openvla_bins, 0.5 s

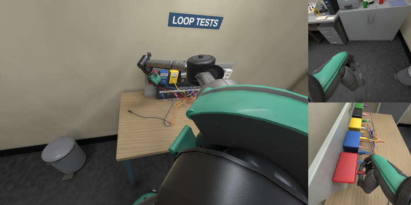R -7 -149 790, -25 36 90, 95 26 16, 0, tips 11 36 106, 19 56 109, 7 45 62, -10 43 55, -22 42 51. L -586 379 92, -18 40 90, 80 -47 37, 10, tips 18 -29 106, 18 -65 108, 6 -44 74, -10 -41 66, -22 -39 60. Base. Head -52 37. Camera 560, 6 -77 -64

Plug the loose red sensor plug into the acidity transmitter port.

130 128 127 128 128 128 1 128 128 128 128 128 128 128 128 128 128 128 128 128 128 128 128 128 128 128 128 128 27 128 128 128 128 128 128 128 128 128 128 128 128 128 128 128 128 128 128 128 128
